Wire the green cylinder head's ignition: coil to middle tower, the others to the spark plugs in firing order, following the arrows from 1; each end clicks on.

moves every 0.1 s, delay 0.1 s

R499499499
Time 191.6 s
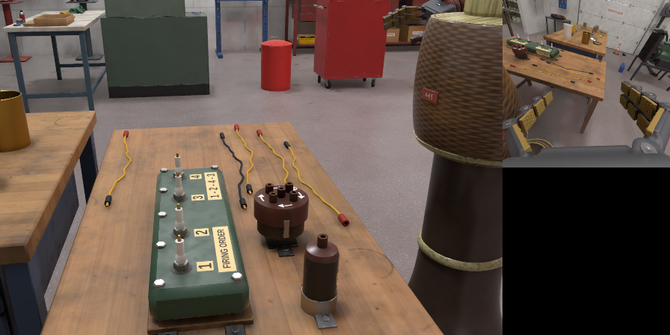C524 R610552636411538474463476590132e669422642

B503501500
B509504500
B519507500
B529511500
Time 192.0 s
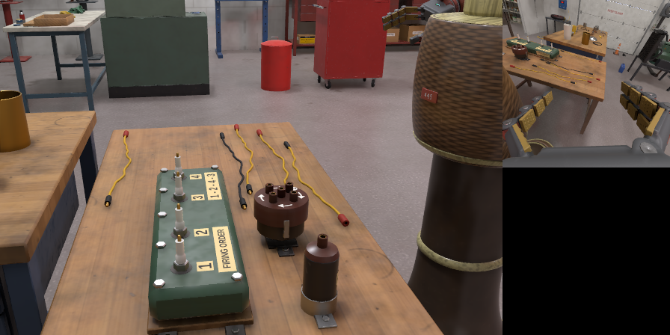C524 R609552635411538474463476590132e668422641

B537514501
B543517501
B548519501
B551520500
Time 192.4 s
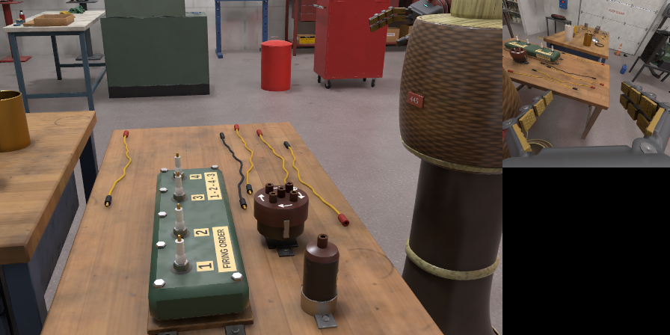C524 R594552623411538474463476590132e655422631

B552520500
B550519500
R500499499 B547518501
B541516501
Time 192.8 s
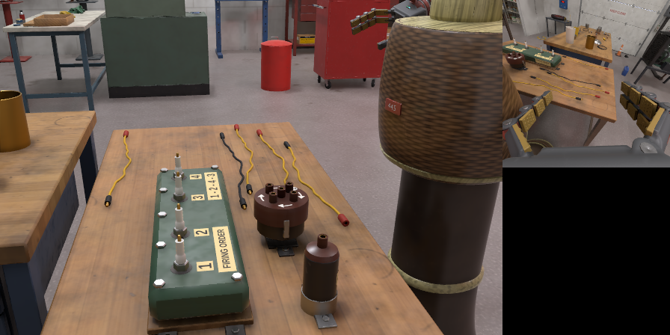C524 R578552609411538474463476590132e639422617

B534513501
B526509500
B517506500
hold
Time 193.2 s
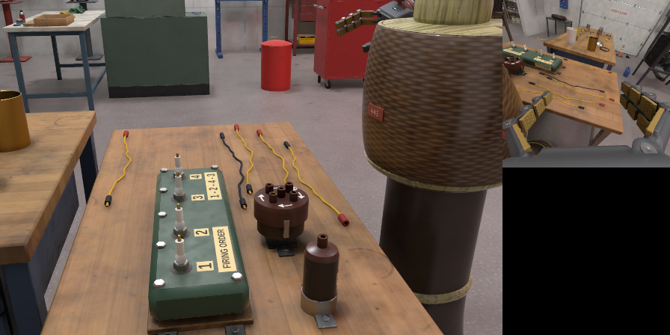C524 R566552599411538474463476590132e626423606

hold
hold
hold
hold
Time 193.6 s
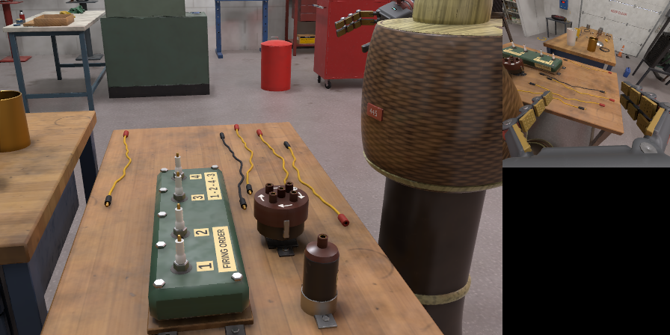C524 R567552600411538473463476590132e626423606

hold
hold
hold
hold
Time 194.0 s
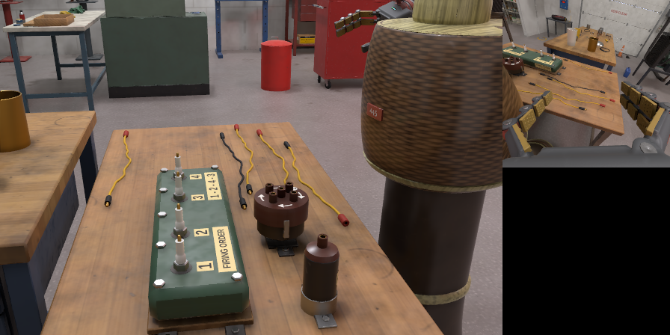C524 R566552599411538473463476590132e626422606

R495499490501497499500
R489500479503494497500
R482500466505489495500
R478501457507485493500
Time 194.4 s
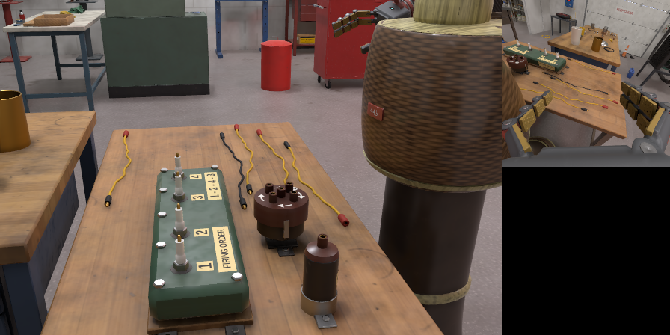C524 R564553594414541470457475587132e623421605

R474501450510479492500
R472501446512476491500
R471501446513473492500
R473501446513472494500
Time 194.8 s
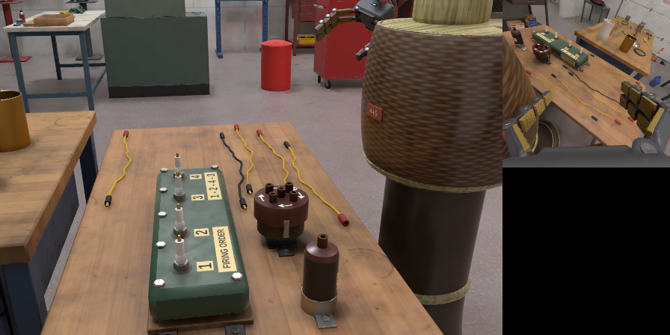C524 R553554574431556453431470566132e605413597

R474501449512472497500
R476501451511473498500
R476501452510473500500
R476501452510473502500
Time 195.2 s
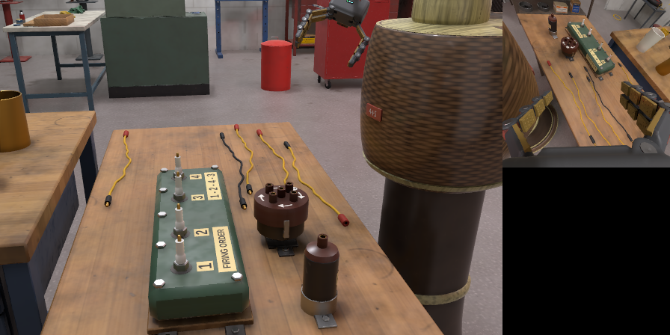C524 R541555553456568441410466528132e582405582

R476501450509473503500
R475501448508473504500
R473502447506475504500
R473502446504476505500
